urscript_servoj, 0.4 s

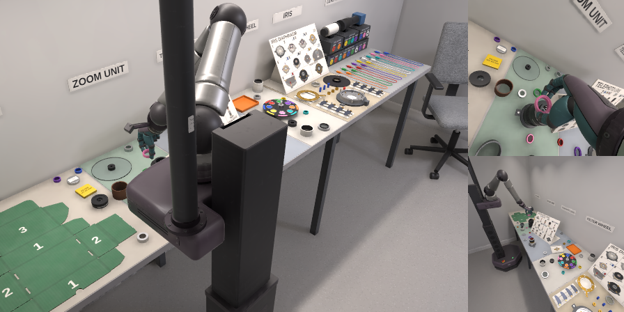R joints 58 63 39 118 27 -33 -62, 486 -147 188, 1 0 -100, 97 -25 1, 37, tips 15 21 124, 24 72 125, 6 73 125, -10 43 56, -22 42 51. Torso joints 910. Base. Camera -578 587 1056, 55 -61 -57, -73 -68 3
servoj([1.0157, 1.0993, 0.6787, 2.0574, 0.4691, -0.5702, -1.0776])
rq_move(156)
set_thumb([0.015, 0.021, 0.124])
set_index([0.024, 0.072, 0.125])
set_middle([0.006, 0.073, 0.125])
set_ring([-0.010, 0.043, 0.056])
set_little([-0.022, 0.042, 0.051])
set_torso([0.910])
set_base([0.000, 0.000, 0.0000])

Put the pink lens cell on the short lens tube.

servoj([1.3425, 1.1296, 0.6432, 2.1249, 0.2173, -0.5181, -1.0515])
rq_move(195)
set_thumb([0.016, 0.035, 0.122])
set_index([0.023, 0.066, 0.124])
set_middle([0.006, 0.066, 0.123])
set_little([-0.021, 0.042, 0.051])
